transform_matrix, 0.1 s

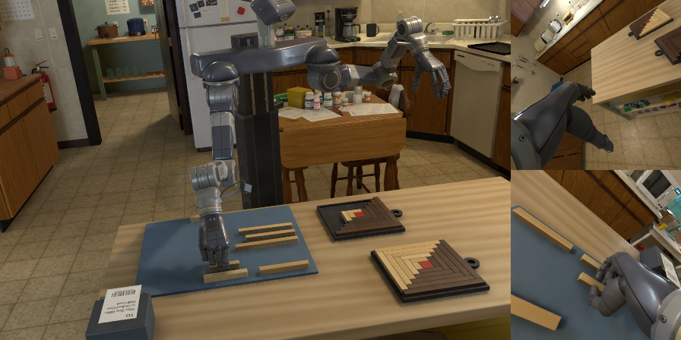R 636 -451 17, 0 4 -100, 96 -29 -1, 4, tips 18 32 106, 18 59 108, 7 43 71, -10 40 64, -21 39 57. L 393 432 284, 0 0 -100, -100 0 0, 96, tips 15 12 123, 21 -106 124, 4 -106 125, -13 -107 122, -28 -104 102. Base. Camera 1614 -761 696, -85 36 -38, 42 90 -8
right matrix: 0.287 0.958 0.003 0.636 0.957 -0.287 0.039 -0.451 0.038 -0.008 -0.999 0.017; gripper: 0.004; thumb: 0.018 0.032 0.106; index: 0.018 0.059 0.108; middle: 0.007 0.043 0.071; ring: -0.010 0.040 0.064; little: -0.021 0.039 0.057
left matrix: 0.000 -1.000 -0.003 0.393 -1.000 0.000 -0.002 0.432 0.002 0.003 -1.000 0.284; gripper: 0.096; thumb: 0.015 0.012 0.123; index: 0.021 -0.106 0.124; middle: 0.004 -0.106 0.125; ring: -0.013 -0.107 0.122; little: -0.028 -0.104 0.102
base: 0.000 0.000 0.000

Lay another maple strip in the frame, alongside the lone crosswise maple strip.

right matrix: 0.287 0.958 0.004 0.636 0.957 -0.287 0.039 -0.451 0.038 -0.008 -0.999 0.017; gripper: 0.000; thumb: 0.018 0.036 0.105; index: 0.019 0.055 0.107; middle: 0.007 0.043 0.068; ring: -0.010 0.040 0.061; little: -0.020 0.039 0.056
left matrix: 0.000 -1.000 -0.004 0.393 -1.000 0.000 -0.003 0.432 0.003 0.004 -1.000 0.284
